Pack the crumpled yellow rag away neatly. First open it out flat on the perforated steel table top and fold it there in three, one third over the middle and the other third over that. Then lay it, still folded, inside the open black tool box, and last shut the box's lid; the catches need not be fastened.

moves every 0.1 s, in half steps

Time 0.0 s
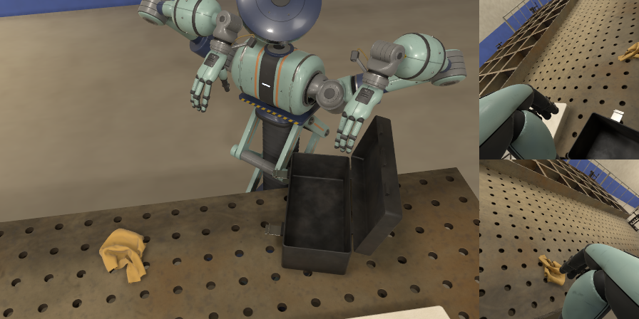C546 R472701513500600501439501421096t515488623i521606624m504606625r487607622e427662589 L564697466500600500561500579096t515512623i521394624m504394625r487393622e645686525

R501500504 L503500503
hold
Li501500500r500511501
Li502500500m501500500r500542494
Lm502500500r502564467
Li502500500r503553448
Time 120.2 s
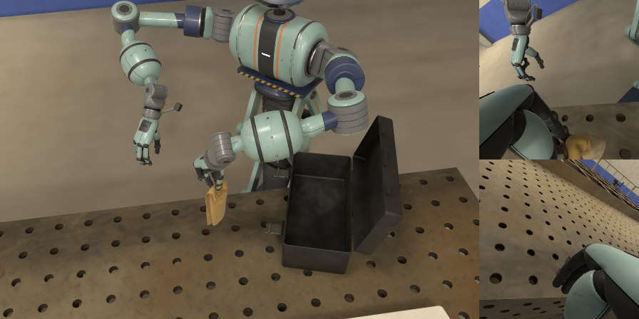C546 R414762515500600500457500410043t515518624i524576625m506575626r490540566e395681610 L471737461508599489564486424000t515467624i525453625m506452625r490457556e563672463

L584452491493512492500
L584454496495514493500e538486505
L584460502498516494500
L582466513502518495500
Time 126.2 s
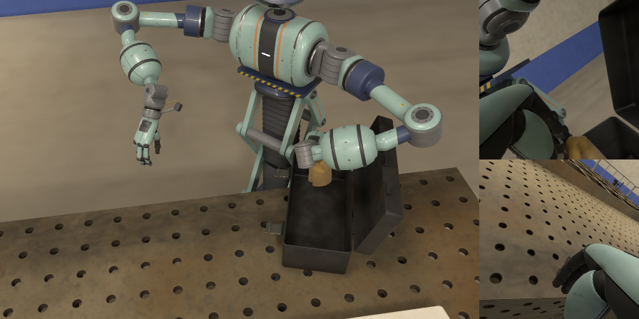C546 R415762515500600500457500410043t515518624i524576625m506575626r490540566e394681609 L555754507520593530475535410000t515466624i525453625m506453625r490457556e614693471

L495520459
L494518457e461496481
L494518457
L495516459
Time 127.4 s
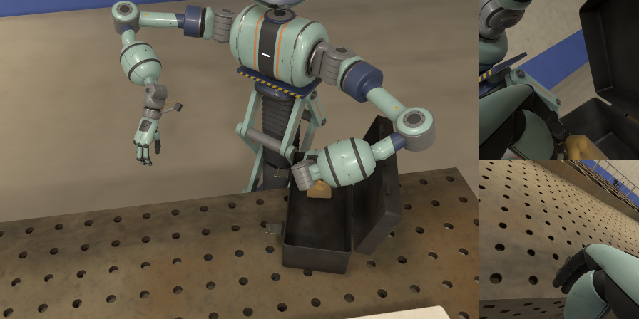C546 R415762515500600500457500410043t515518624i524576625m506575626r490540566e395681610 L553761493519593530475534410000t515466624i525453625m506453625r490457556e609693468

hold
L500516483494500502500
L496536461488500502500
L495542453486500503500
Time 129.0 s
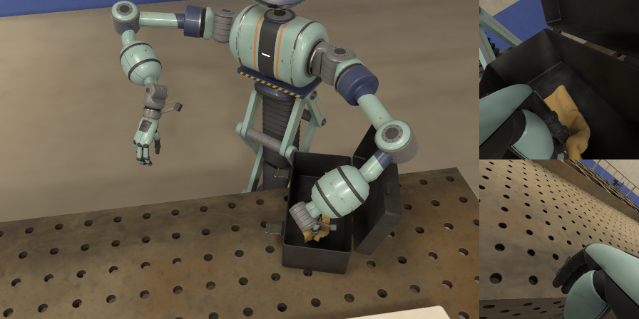C546 R415762515500600500457500410043t515518624i524576625m506575626r490540566e395681610 L547791457510599496474499403000t515466624i525453625m506453625r490457556e596700464

L499524481488502502500
L502522493493500503500
L504522505
L503512507
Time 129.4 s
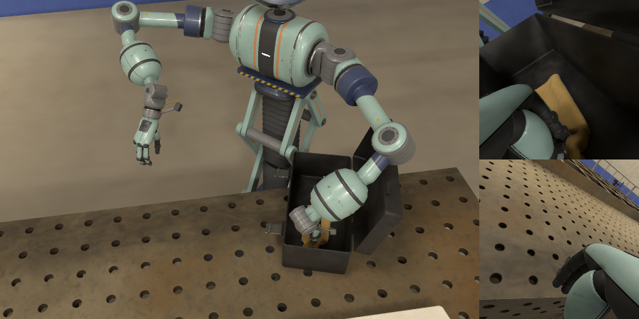C546 R415762515500600500457500410043t515518624i524576625m506575626r490540566e395681610 L547797454508599491473493404000t515466624i525453625m506453625r490457556e595701463

hold
hold
L503498503
hold
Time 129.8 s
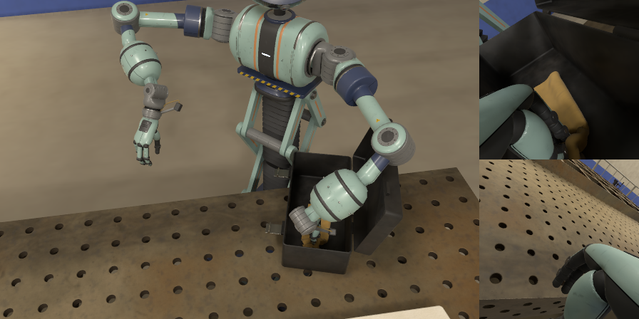C546 R415762515500600500457500410043t515518624i524576625m506575626r490540566e395681610 L547797454508599491473493404000t515466624i525453625m506453625r490457556e595701463

Lt503467486
Lt502478492i497503499m500504496r500501502
L503500501t500500499i500488502m501485501r500501505
Lt500516500i499474501m501474501r500502509
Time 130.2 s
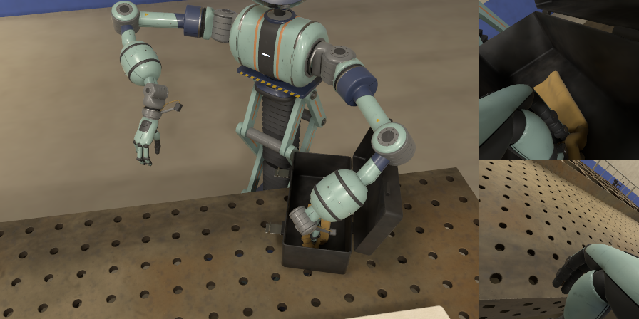C546 R415762515500600500457500410043t515518624i524576625m506575626r490540566e395681610 L547797454508599491473493404000t515465624i525450626m506450625r490458557e595701463

Lt500520500i500473499m500476500r500502508
Li499479498m500481500r500501505
Lt500507500i499489498m500488499r500500503
Lt500501500i499497500m500492500r500500501
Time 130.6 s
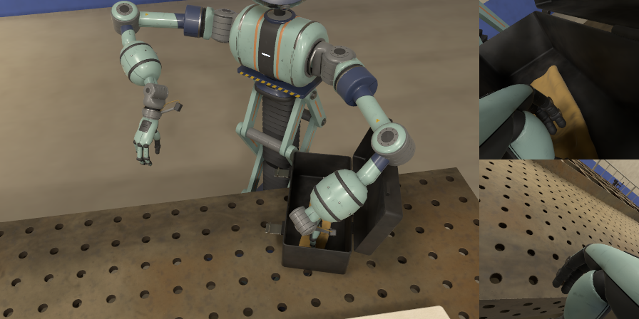C546 R415762515500600500457500410043t515518624i524576625m506575626r490540566e395681610 L547798454508599491473493404045t515484624i524423625m506424625r490460565e595701463

hold
Li500501500
Lm500499500
Lt500498500m500498500
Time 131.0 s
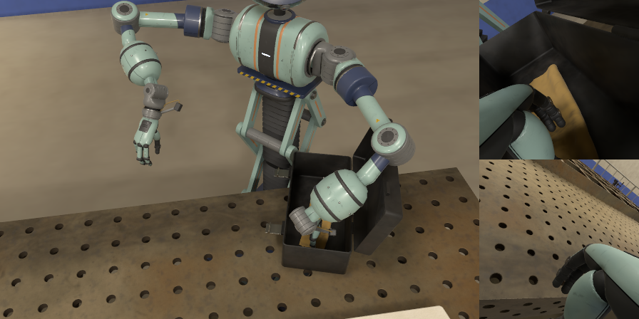C546 R415762515500600500457500410043t515518624i524576625m506575626r490540566e395681610 L547797454508599491473493404047t515483624i524423625m506420625r490460566e595701463

Lt500493500i500502500m500502500r500500499
Lt500489499i500504500m500505500r500500497
Lt501486497i500506499m500507499
Lt500505500i500499500m500502500r500500501
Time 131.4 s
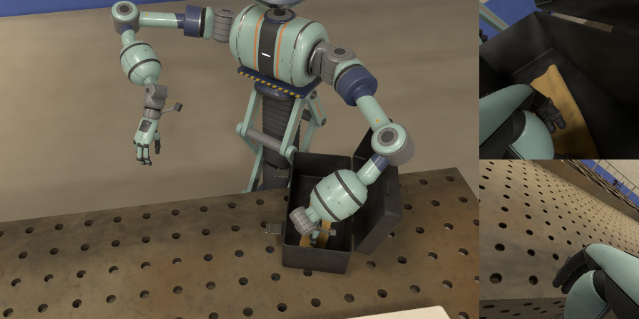C546 R415762515500600500457500410043t515518624i524576625m506575626r490540566e395681610 L547798454508599491473493404033t516473623i524427625m506424625r490460564e595701463

L503500501m500500501
hold
Lm500499501
hold
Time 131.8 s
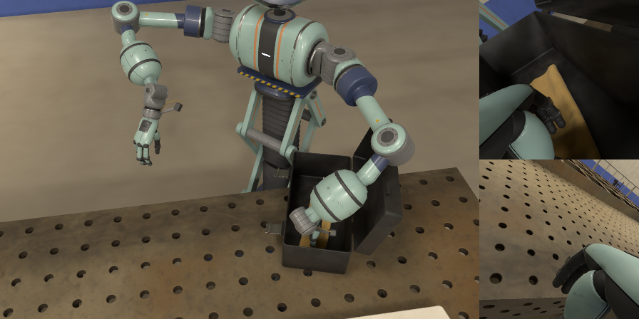C546 R415762515500600500457500410043t515518624i524576625m506575626r490540566e395681610 L547798454508599491473493404043t515482624i524424625m506425625r490460566e595701463

L503500501
hold
L503498501m500498500
L501482502
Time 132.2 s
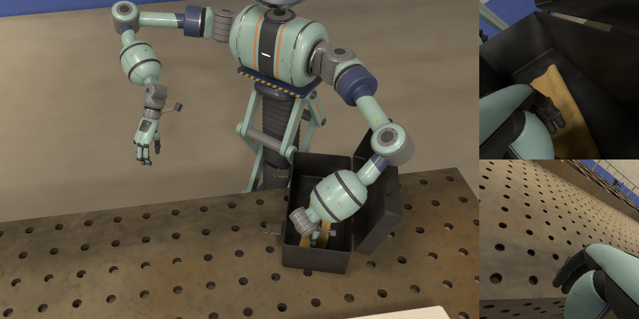C546 R415762515500600500457500410043t515518624i524576625m506575626r490540566e395681610 L547798453508599491474493404043t515482624i524424625m506424625r490460566e595701463

L501464504m500498501
L501448504m500500501
L501436504m500501500e492478497
L501430504502496499500e497474497
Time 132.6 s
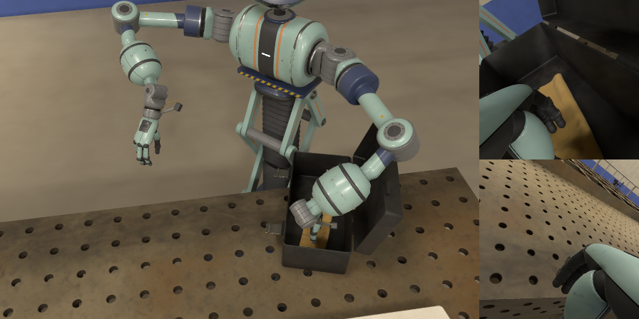C546 R415762515500600500457500410043t515518624i524576625m506575626r490540566e394680609 L546787454508599490473493404044t515482624i524424625m506423626r490460566e598697464

L503428503504492500500e497478499
L503428503504488500500e500486500
L500422500505484502500e500482500
L503454503504488500500e488488496
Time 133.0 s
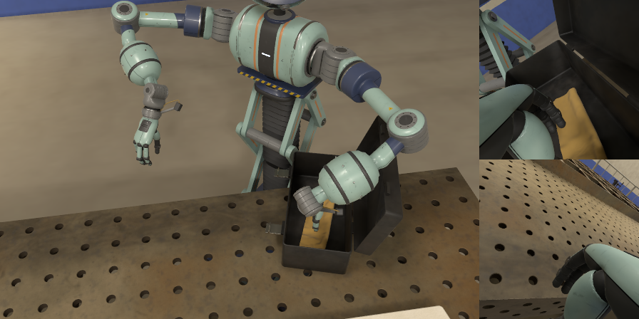C546 R414762515500600500457500410043t515518624i524576625m506575626r490540566e394680609 L546774454508599493480495402044t515482624i524424625m506424625r490460566e604692466

L503484503e477498491
hold
hold
hold
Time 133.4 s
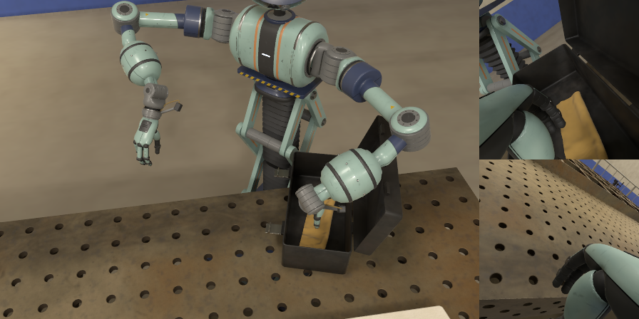C546 R414762515500600500457500410043t515518624i524576625m506575626r490540566e395681610 L547770454508600495484496401044t515482624i524424625m506424625r490460566e604691466

hold
L503464497499492509500t500504500i500496500m500497500
L503428490498484518500t500502500i500498500m500498500
L505420490495480521500t500505500i500495500m500495500
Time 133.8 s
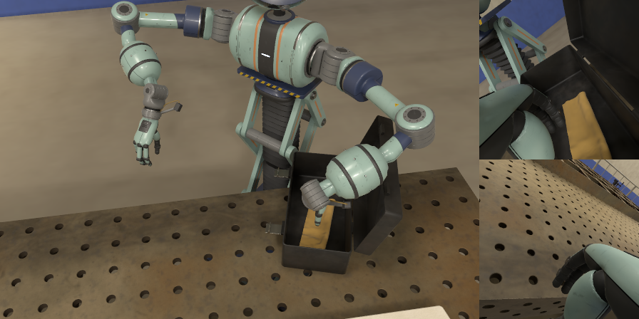C546 R414762515500600500457500410043t515518624i524576625m506575626r490540566e395681610 L546762452502600495490495401048t515485624i524422625m506422625r490460566e609690469

L505430490495476519500t500507500i500493500m500493500
L506442487496474519500t500510500i500490500m500490500
L504452488496472519500t500511500i500489500m500489500
L504458488496470519500t500512500i500489500m500489500
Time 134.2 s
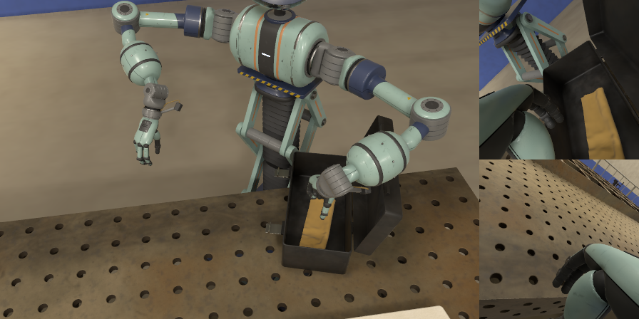C546 R415762515500600500457500410043t515518624i524576625m506575626r490540566e395681610 L546749449489599490510491401067t515494624i524412625m506412625r490460566e620690475

L504460488496470519500t500512500i500490500m500489500
L504458488496470517500t500511500i500492501m500489500
L505458490496470517500t500507500
L505460490496472519500i500496500
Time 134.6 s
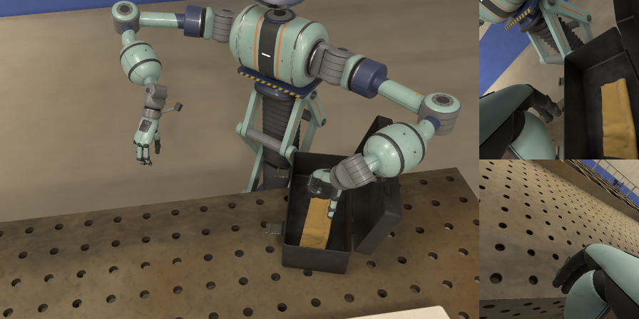C546 R415762515500600500457500410043t515518624i524576625m506575626r490540566e395681610 L546741446479596483534491406094t515508624i524400626m507399625r490460566e627691481

L504460488496470519500
L504458488496470519500
L504458488496470519500
L505460490496470519500
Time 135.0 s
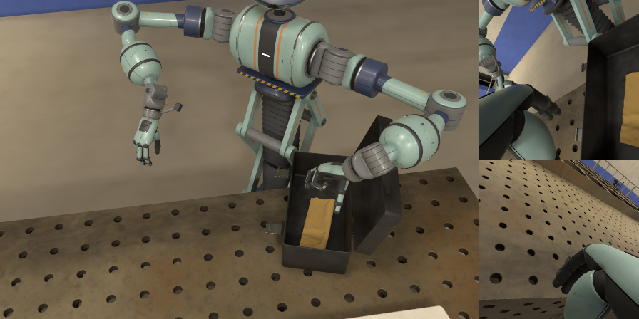C546 R415762515500600500457500410043t515518624i524576625m506575626r490540566e395681610 L546732442471592475555495417096t515508624i524398626m507398625r490460566e634694487

L505460490496470519500
L505460490496470517500
L506460489494470517500
L519464488495470515500
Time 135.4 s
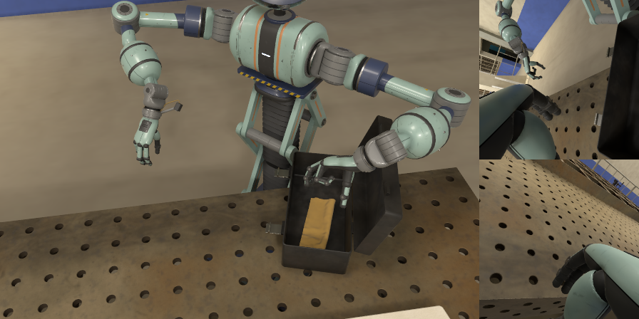C546 R415762515500600500457500410043t515518624i524576625m506575626r490540566e395681610 L547723439466587465573501431096t515508624i524398626m507398625r490460566e639696493

L537470486496470512500
L559476486497470510500e513520523
L576482486496470506500e514526525
L590488483497470503500
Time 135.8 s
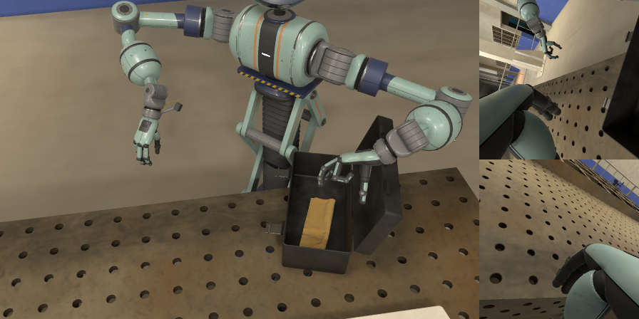C546 R415762515500600500457500410043t515518624i524576625m506575626r490540566e395681610 L558718435469583454586505450096t515508624i524398626m507398625r490460566e645703503

L598492482498470501500
L599492484498470501500
L601492483498470501500
L600490481498470501500e506508515
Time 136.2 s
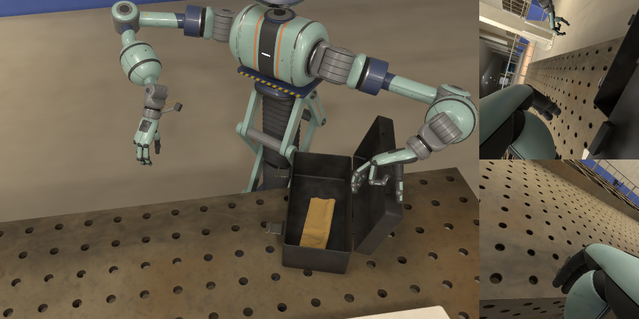C546 R415762515500600500457500410043t515518624i524576625m506575626r490540566e394681609 L580716430479582447595505471096t515508624i524398626m507398625r490460566e650708514

L592492484498472501500e504504509
L557494491499484498500e497500493
L521496498499494498500e495490482
Le494486479
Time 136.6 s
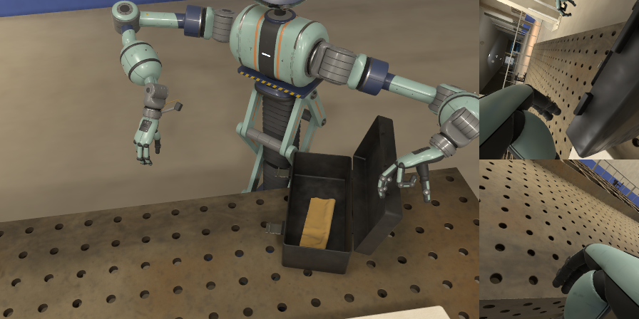C546 R415762515500600500457500410043t515518624i524576625m506575626r490540566e395681610 L593715427486582444599505484096t515508624i524398626m507398625r490460566e651710518

L499500503
hold
L500504504
L495524504
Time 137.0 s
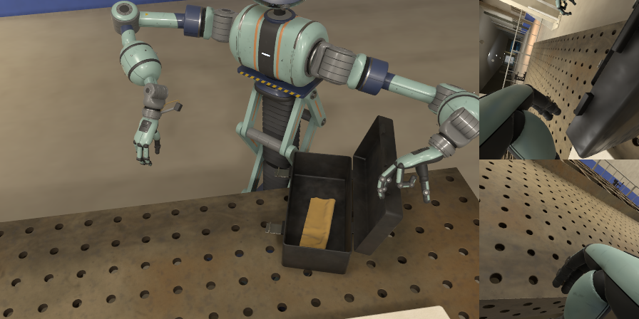C546 R415762515500600500457500410043t515518624i524576625m506575626r490540566e394681609 L593715427487582444599505484096t515508624i524398626m507398625r490460566e651710518

L489548504
L485560506
L483556506
L475540507504500499500
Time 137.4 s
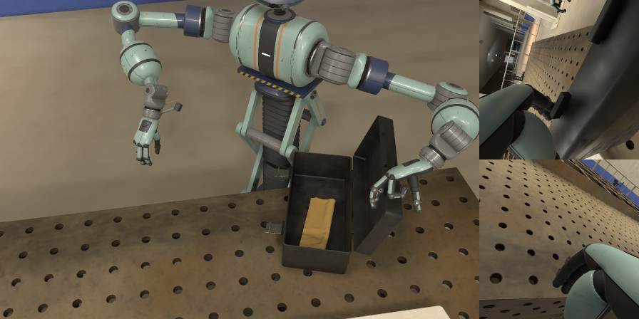C546 R415762515500600500457500410043t515518624i524576625m506575626r490540566e394681609 L589727428487582444599505484096t515508624i524398626m507398625r490460566e651712521

L464520507507500497500
L448500509512502493500
L440486510515502488500e478462425
L431484511519500482500e468456412
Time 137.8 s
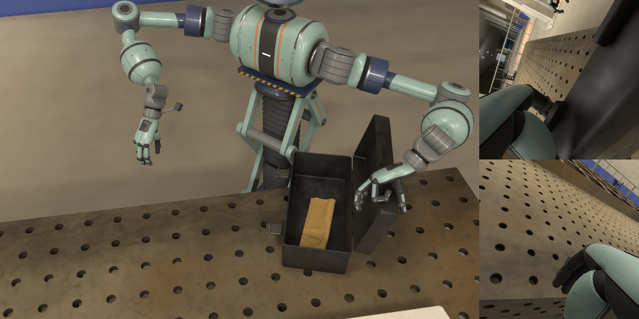C546 R415762515500600500457500410043t515518624i524576625m506575626r490540566e395681609 L579729430491587451599501483096t514511623i524398626m507398625r490460566e650708515

L427488511521498477500
L426494509522498472500t501496501
L425502512523498470500
L427506511523496470500t500497501
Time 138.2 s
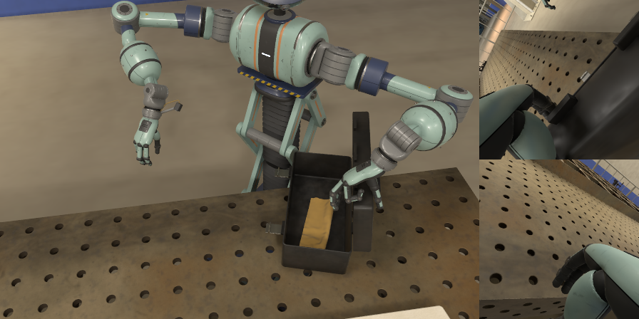C546 R415762515500600500457500410043t515518624i524576625m506575626r490540566e395681609 L565728432510593466597484484096t515509624i524398626m507398625r490460566e642698498

L431510509523494470500
L435516510521492471500
L442522510521492471500t500499500
L450526509519492471500t500501500
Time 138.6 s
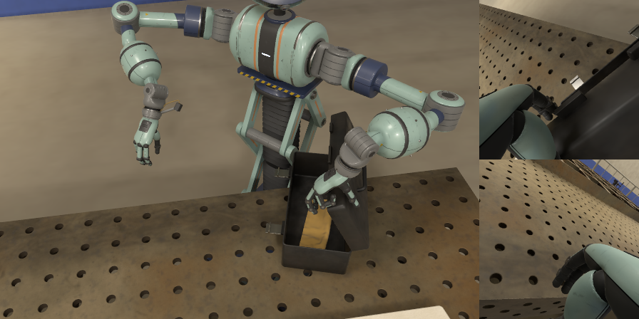C546 R415762515500600500457500410043t515518624i524576625m506575626r490540566e395681610 L551732434532593482592465485094t515507625i524398626m507398625r490460566e628690481

L458530508517492472500
L462536508509494473500e407476441
L462546508503496475500t500501500e412484450
L466556507500496478500r500500503e417492457
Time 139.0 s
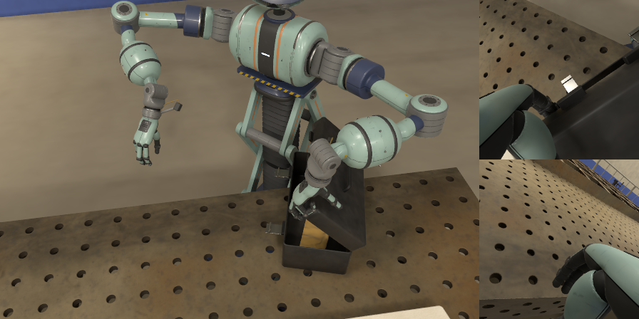C546 R414762515500600500457500410043t515518624i524576625m506575626r490540566e394681609 L542739436551586490584448486096t515508624i524398626m507398625r490459564e613686471

L471560507499498481500
L475556507499500485500r500501503
L479552508498500488500
L486550508496498491500
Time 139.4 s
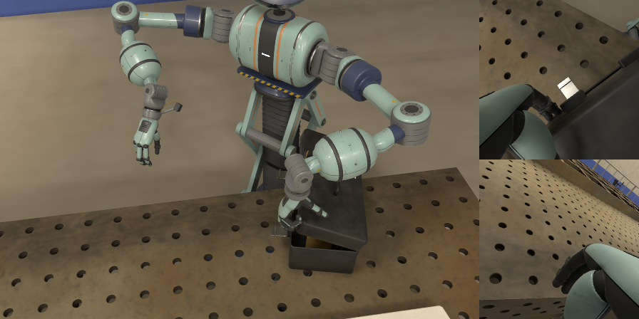C546 R414762515500600500457500410043t515518624i524576625m506575626r490540566e394681610 L535751436561579490578438486096t515509624i524398626m507398625r490460567e602686466

L491544505498498494500
L491532505499500496500r500500499
L490524506m500501500
L487514505499500498500
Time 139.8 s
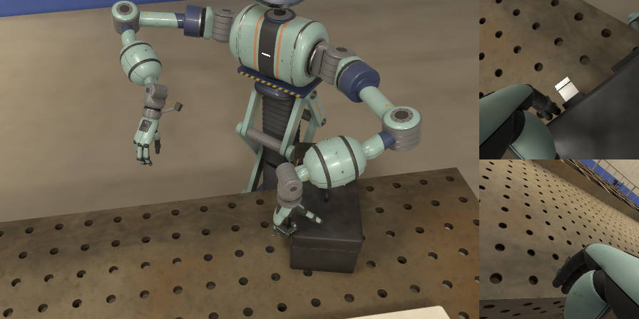C546 R415762515500600500457500410043t515518624i524576625m506575626r490540566e394681610 L532759437564576489575435487096t515509624i524398625m506397625r490460567e597689464

L486508503
L484506504
L485506506
L487506505
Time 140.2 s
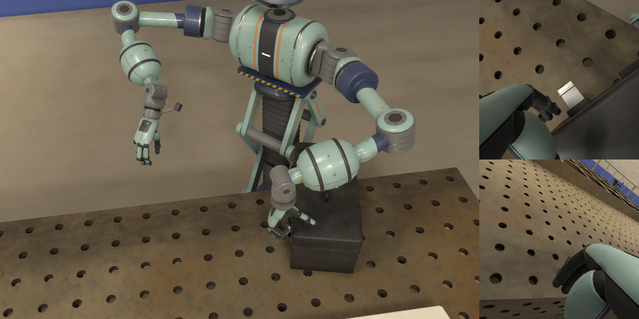C546 R414762515500600500457500410043t515518624i524576625m506575626r490540566e394681610 L529761438564576489575435487096t515509624i524398625m506397625r490460567e593689463

L489506504e462502491
L493502505e465500492
hold
hold
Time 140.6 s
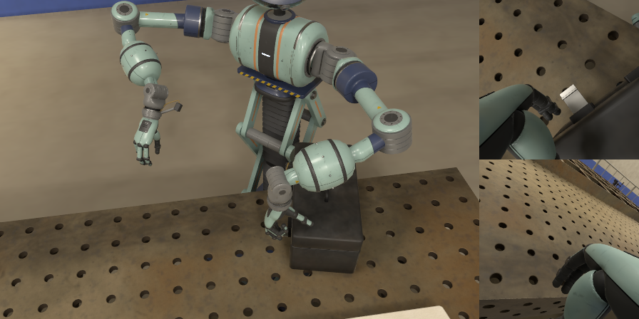C546 R415762515500600500457500410043t515518624i524576625m506575626r490540566e395681610 L527763438564576489575435487096t515509624i524398625m506397625r490460567e591689462

L503498503
L501496504501500502500
L487482505501500504500
L475466507501500508500
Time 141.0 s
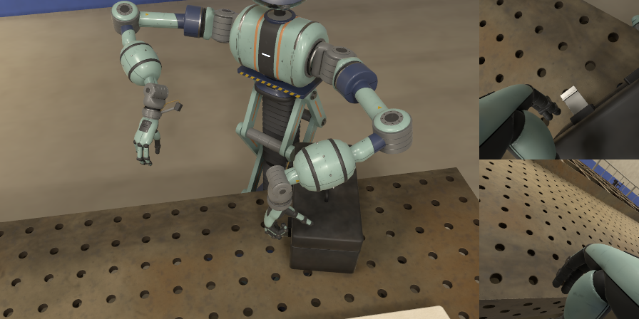C546 R415762515500600500457500410043t515518624i524576625m506575626r490540566e395681610 L526761438563577490576436487096t515509624i524398625m506397625r490460567e591689462

L475452507501500515500
L483440506503500518500
L491426504505500524500
L499418503504500528500e517484506
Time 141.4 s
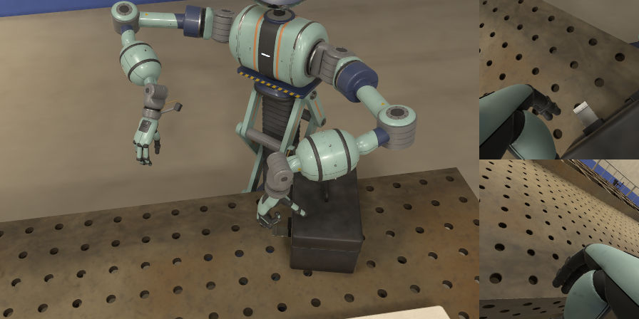C546 R414762515500600500457500410043t515518624i524576625m506575626r490540566e395681610 L521749439552585491584447486096t515509624i524398625m506397625r490460567e595686463

L501416502504500528500e517486506
L501416502504500528500e513488506
L501418502506498528500e511488506
L501422502506498526500
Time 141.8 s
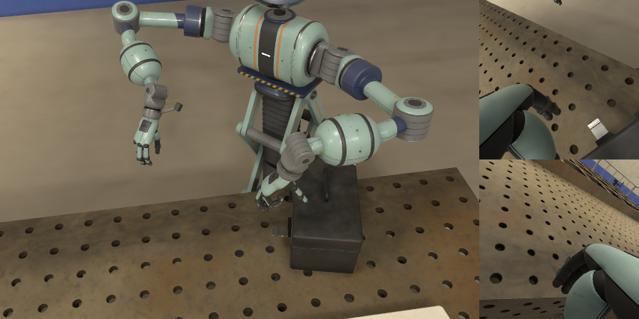C546 R415762515500600500457500410043t515518624i524576625m506575626r490540566e395681610 L520731439533594494593467484096t515509624i524398625m506397625r490460567e604683467

L501450502502500516500
hold
hold
hold
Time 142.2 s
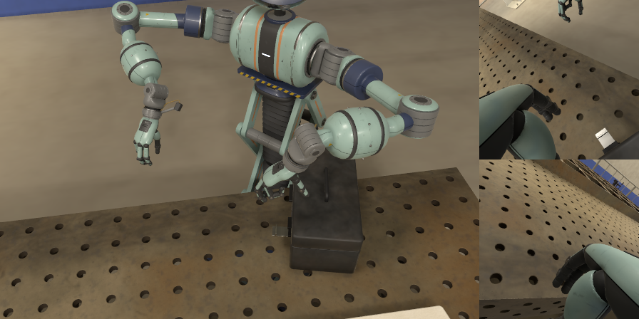C546 R415762515500600500457500410043t515518624i524576625m506575626r490540566e395681610 L519725439526597495595474484096t515509624i524398625m506397625r490460567e606682468

hold
hold
hold
hold
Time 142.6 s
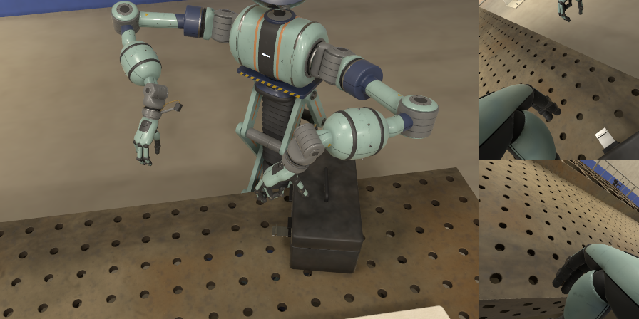C546 R415762515500600500457500410043t515518624i524576625m506575626r490540566e395681610 L519725439526596495595474484096t515509624i524398625m506397625r490460567e606682468

hold
L501498504
hold
L503498503501500502500
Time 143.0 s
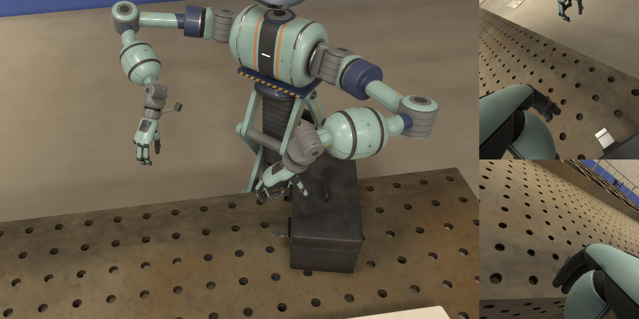C546 R415762515500600500457500410043t515518624i524576625m506575626r490540566e395681610 L519725439526596495595474484096t515509624i524398625m506397625r490460567e606682468

hold
hold
hold
hold
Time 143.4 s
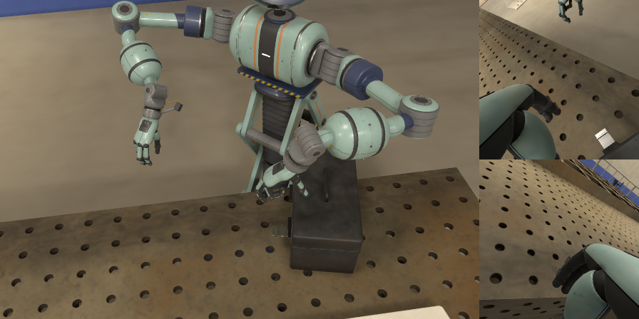C546 R415762515500600500457500410043t515518624i524576625m506575626r490540566e395681610 L519725439525597496595474484096t515509624i524398625m506397625r490460567e606682468

hold
hold
hold
hold
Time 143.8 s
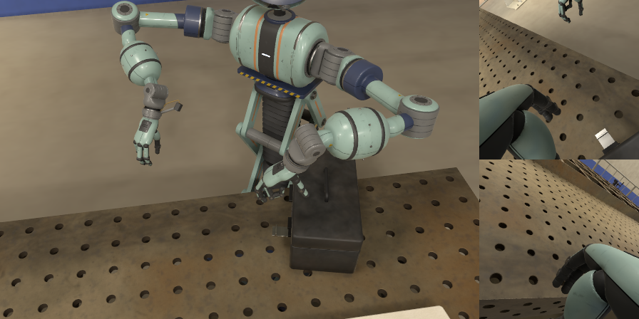C546 R415762515500600500457500410043t515518624i524576625m506575626r490540566e395681610 L519725439525597496595474484096t515509624i524398625m506397625r490460567e606682468

done
